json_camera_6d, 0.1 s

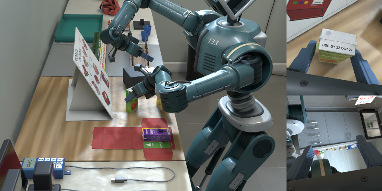R 9 -173 2057, 70 34 63, -50 -39 77, 76. L -40 6 1979, -54 41 73, 68 -30 67, 62. Base. Camera 932, 3 -90 -43
{"right": {"position": [0.009, -0.173, 2.057], "rotation": [-0.505, 0.857, 0.102, -0.505, -0.390, 0.770], "gripper": 0.076}, "left": {"position": [-0.040, 0.006, 1.979], "rotation": [-0.498, -0.860, 0.113, 0.676, -0.303, 0.671], "gripper": 0.062}, "base": [0.000, 0.000, 0.000]}

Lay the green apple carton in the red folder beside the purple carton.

{"right": {"position": [0.009, -0.173, 2.057], "rotation": [-0.503, 0.858, 0.103, -0.506, -0.389, 0.770], "gripper": 0.076}, "left": {"position": [-0.040, 0.006, 1.979], "rotation": [-0.498, -0.860, 0.113, 0.676, -0.303, 0.672], "gripper": 0.059}, "base": [0.000, 0.000, 0.000]}
